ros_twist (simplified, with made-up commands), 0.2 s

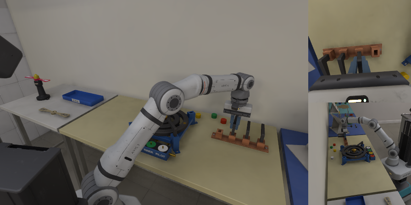R 439 -521 82, -1 0 -100, 33 94 0, 12. Base. Camera -313 -282 560, 88 17 -43, 17 -98 -4

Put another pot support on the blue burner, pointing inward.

twist: {linear: {x: -0.004, y: 0.060, z: 0.202}, angular: {x: 0.02, y: 0.00, z: -0.08}}
gripper: {position: 0.000}
cmd_vel: {linear: {x: 0.000, y: 0.000}, angular: {z: 0.00}}
